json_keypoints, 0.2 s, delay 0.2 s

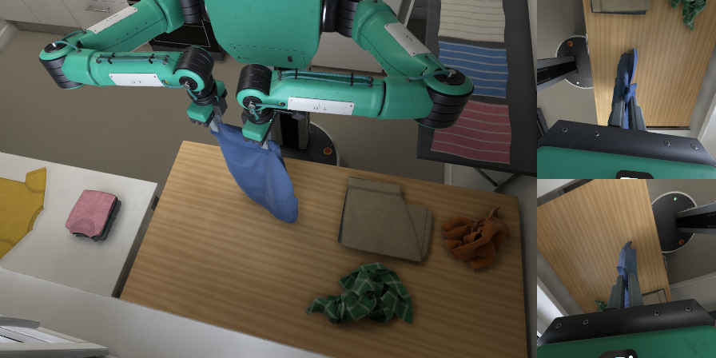R 447 -65 1231, 1 0 -100, -98 17 -1, 7. L 478 80 1233, 1 1 -100, 98 -17 1, 7. Base. Camera 916 263 1984, -40 -18 -90, -23 97 -9
{"right": {"points": [446.4, -65.3, 1351.3, 460.5, -67.4, 1231.4, 433.7, -62.7, 1231.3]}, "left": {"points": [476.8, 79.5, 1353.4, 491.1, 78.0, 1233.5, 464.3, 82.8, 1233.3]}, "base": [0.0, 0.0, 0.000]}

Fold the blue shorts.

{"right": {"points": [412.7, -70.1, 1349.5, 425.0, -71.0, 1229.5, 400.4, -68.1, 1229.5]}, "left": {"points": [432.6, 77.2, 1351.7, 445.5, 76.7, 1231.8, 421.6, 79.5, 1231.7]}}
